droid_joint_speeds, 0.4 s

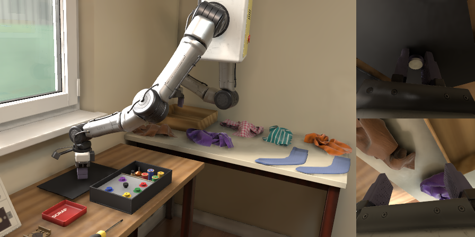R joints -12 -5 18 123 0 -110 20, 290 -313 198, 0 0 -100, -62 -78 -1, 94. L joints 23 26 -34 56 37 -67 43, 484 347 30, 0 0 -100, 53 -85 0, 25. Torso joints 621. Base. Camera -171 1535 638, 22 -94 -26, -97 -24 6

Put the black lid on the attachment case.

[0.00, 0.00, 0.00, 0.00, 0.00, 0.00, 0.00, 0.00, -0.19, 0.32, 0.02, 0.81, 0.09, -0.39, 0.32, 1.00, 0.000, 0.000, 0.000, 0.000]
